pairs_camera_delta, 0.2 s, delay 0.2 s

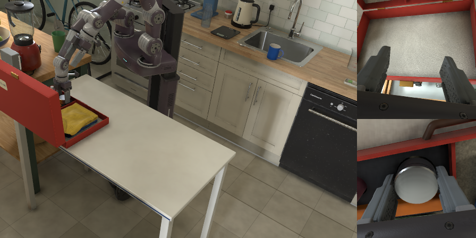R -645 -115 2110, -12 80 58, 80 42 -42, 54. L -514 -281 1795, -58 80 17, 55 54 -64, 70. Base. Camera 2048, 12 -81 -58

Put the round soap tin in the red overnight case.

R: position x=-1 y=+9 z=+7 rotation rx=+0.2 ry=-0.1 rz=+0.2 grip=-8 | L: position x=+0 y=+0 z=+0 | base forward=+0 left=+0 turn_left=+0.0
